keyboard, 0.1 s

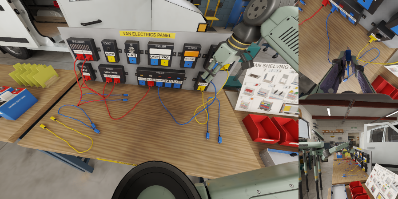R 266 278 412, -13 97 22, 87 1 49, 13. Base. Head 8 46. Camera 530, 0 72 70, 100 0 0

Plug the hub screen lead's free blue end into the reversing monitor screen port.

> d19 f1 w9 e8 x13
